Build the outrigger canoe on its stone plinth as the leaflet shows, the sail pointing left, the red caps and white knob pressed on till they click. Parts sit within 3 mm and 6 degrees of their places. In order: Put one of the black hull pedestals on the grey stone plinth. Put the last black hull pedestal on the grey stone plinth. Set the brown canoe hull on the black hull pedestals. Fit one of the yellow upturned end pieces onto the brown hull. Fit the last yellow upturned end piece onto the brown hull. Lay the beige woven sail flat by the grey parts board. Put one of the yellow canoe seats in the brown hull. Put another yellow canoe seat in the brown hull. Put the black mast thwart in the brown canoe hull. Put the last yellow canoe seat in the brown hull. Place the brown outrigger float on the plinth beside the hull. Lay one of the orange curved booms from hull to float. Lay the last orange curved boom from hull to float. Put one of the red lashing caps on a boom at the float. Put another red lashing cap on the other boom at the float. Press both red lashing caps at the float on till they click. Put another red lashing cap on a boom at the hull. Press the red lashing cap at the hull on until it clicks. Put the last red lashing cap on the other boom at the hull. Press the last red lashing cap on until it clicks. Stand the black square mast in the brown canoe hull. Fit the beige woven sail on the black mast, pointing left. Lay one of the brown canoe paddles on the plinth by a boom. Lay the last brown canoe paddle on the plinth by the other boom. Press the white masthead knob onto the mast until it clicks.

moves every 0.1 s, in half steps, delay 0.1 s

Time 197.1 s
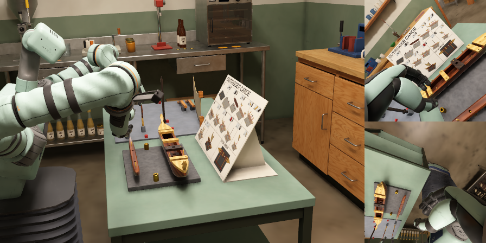C519 R464580482511520597459590486020t513523605i520555605m505556605e396565437 L451601596501600498403501477027t513481605i520441605m506441605e416569664

B502526500
B503534500
B504542500
B505549500
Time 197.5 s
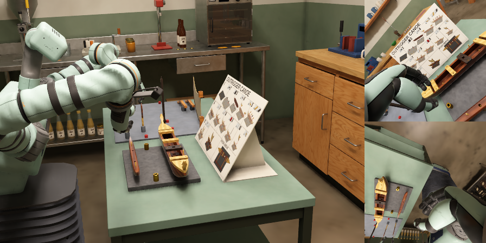C519 R463579495511520597460590486020t513523605i520555605m505556605e394565453 L450601609501600498403501476027t513481605i520441605m506441605e414570681

B505555501
B506560501
B506563500
B507567500
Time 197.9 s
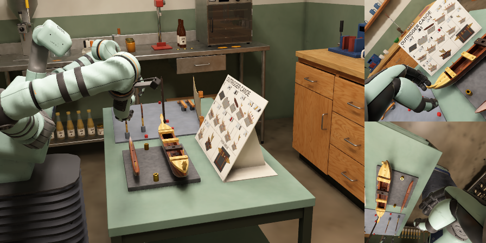C519 R461580517511520597459590486020t513523605i520555605m505556605e392565472 L447601630501600498403501476027t513481605i520441605m506441605e412570699

B507568501
B506568501
B506568501
B507566500
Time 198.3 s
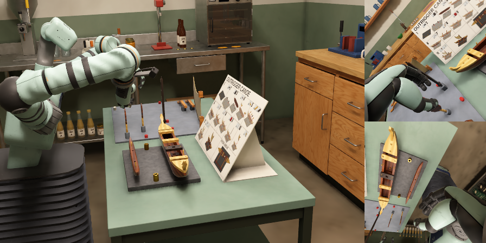C519 R457580547511520597459590486020t513523605i520555605m505556605e389565502 L444601661501600498403501476027t513481605i520441605m506441605e408569729

B506562500
B505557501
B505552501
B505546500
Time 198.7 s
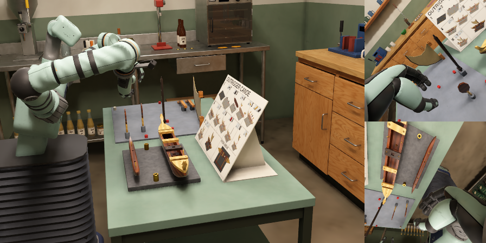C519 R454579575511520597460590486020t513523605i520555605m505556605e386565529 L441601689501600498403501476027t513481605i520441605m506441605e405569756

B504538500
B503530500
B502522500
B501513500
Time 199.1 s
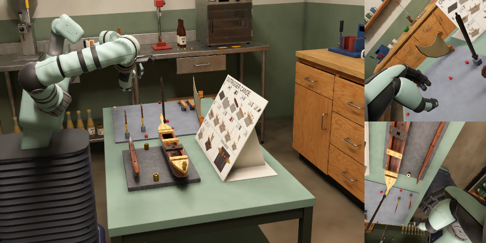C519 R452579593511520597460590486020t513523605i520555605m505556605e384564547 L439601706501600498403501476027t513481605i520441605m506441605e403569774

hold
hold
hold
hold
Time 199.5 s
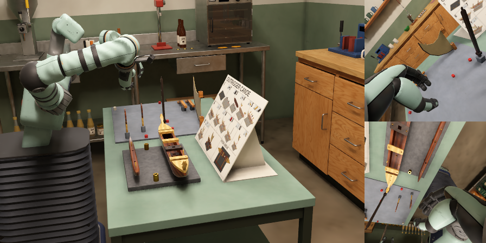C519 R452579596511520597460590486020t513523605i520555605m505556605e383564550 L438601709501600498403501476027t513481605i520441605m506441605e402569777

hold
hold
L499496502
L507494498501504496500e504506501
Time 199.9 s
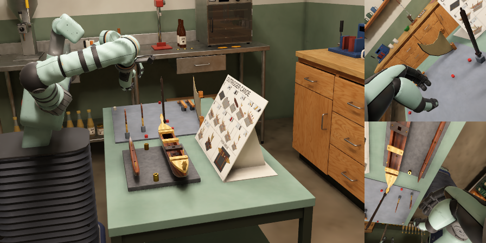C519 R452580595511520597460590486020t513523605i520555605m505556605e383565550 L438601709501600498403501476027t513481605i520441605m506441605e402569777

L519490493500512492500e499502502
L532486491502520486500e499502504
L544478493507526479500e499502502
L557468491510534469500e496502507
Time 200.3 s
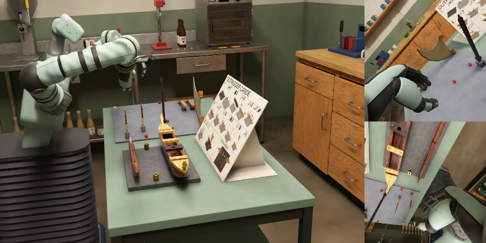C519 R452580595511520597460590486020t513523605i520555605m505556605e383565550 L443600707507600499401506484027t513481605i520441605m506441605e402569777

L570458490517542459500e496502505
L580446491528548450500e496502505
L582432492539552441500e494498506
L581422496553554431500e495506511
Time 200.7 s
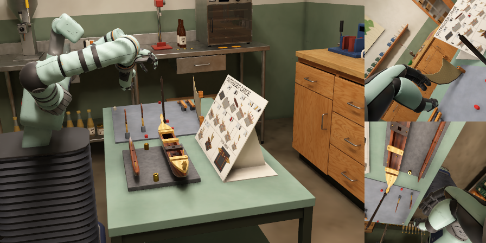C519 R452579595511520597460590486020t513523605i520555605m505556605e383564550 L460591706535594507407533517027t513481605i520441605m506441605e401568778

L573410500566552422500e492504512
L563408501577546419500e494500506
L549408498586540418500e496504507
L533414496591534417500e496504505
